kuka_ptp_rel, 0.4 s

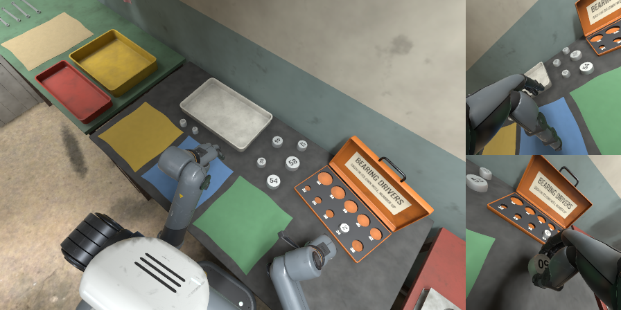R joints -9 42 -36 141 -10 -96 74, 400 -216 73, 1 0 -100, 88 -47 1, 39, tips 16 17 123, 26 73 125, 6 73 124, -14 42 57. L joints -3 -9 -16 144 -16 -105 2, 420 200 173, 0 0 -100, -100 0 0, 96, tips 17 13 122, 29 -106 123, 6 -107 125, -18 -107 121. Torso joints 658. Base. Camera 133 -75 977, 40 26 -88, 54 -84 0

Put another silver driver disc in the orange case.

R: PTP_REL {A1 7.69, A2 -1.03, A3 4.75, A4 -8.14, A5 8.06, A6 2.46, A7 -4.20}
R: GRIP(24.3)
R: SET_thumb({thumb_x -0.4, thumb_y -2.1, thumb_z 0.2})
R: SET_middle({middle_x 0.0, middle_y 1.3, middle_z 0.3})
